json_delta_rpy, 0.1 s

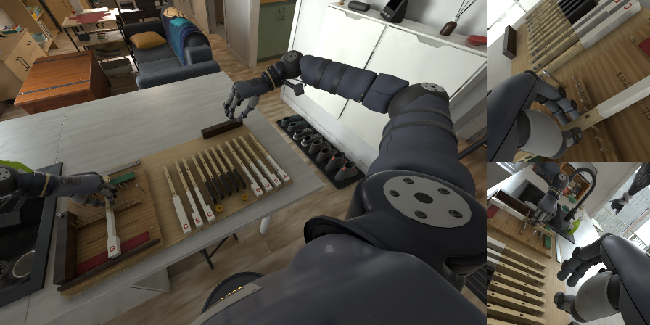R 520 -280 1132, 12 42 -90, 24 87 43, 13, tips 15 33 125, 24 61 125, 7 61 125, -10 41 66, -22 39 60. L 560 178 978, -3 -6 -100, 6 100 -6, 6, tips 15 -36 124, 24 -57 125, 6 -58 125, -10 -43 56, -22 -42 51. Base. Camera 113 -42 1499, 51 -34 -79, -55 -83 0

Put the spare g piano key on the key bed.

{"left": {"position": {"x": -0.1, "y": 0.3, "z": -1.6}, "grip": 0.00, "thumb": {"thumb_x": 0.6, "thumb_y": 2.2, "thumb_z": 1.2}, "index": {"index_x": -0.1, "index_y": -1.3, "index_z": 0.5}, "middle": {"middle_x": 0.1, "middle_y": -0.5, "middle_z": 0.9}}}
